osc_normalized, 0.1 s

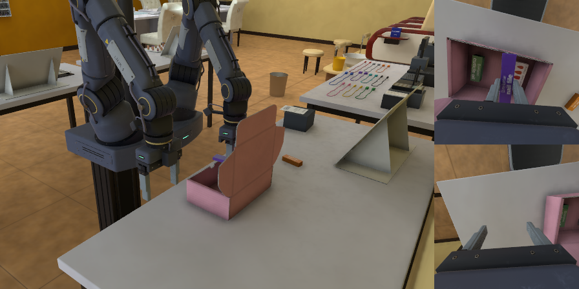R 412 -318 922, 0 0 -100, 4 100 0, 87. L 438 -24 892, 0 1 -100, -11 99 1, 27. Base. Camera 969 -885 1409, -51 75 -42, 82 58 3

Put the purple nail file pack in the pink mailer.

[0.000, 0.000, 0.000, 0.000, 0.000, 0.000, -0.58, 0.027, -0.085, 0.011, -0.003, 0.000, -0.068, 0.60, 0.000, 0.000, 0.000]
